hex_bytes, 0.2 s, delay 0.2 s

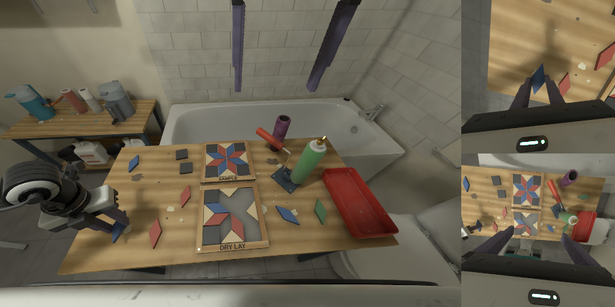R 83 135 285, 0 100 0, 100 0 0, 128. L -347 499 136, 0 100 0, 89 0 46, 36. Base. Head 0 50. Camera 565, 0 77 64, 100 0 0

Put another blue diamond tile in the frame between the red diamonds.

800800800800800800000710A228357EB7F88CFC10800800800800800
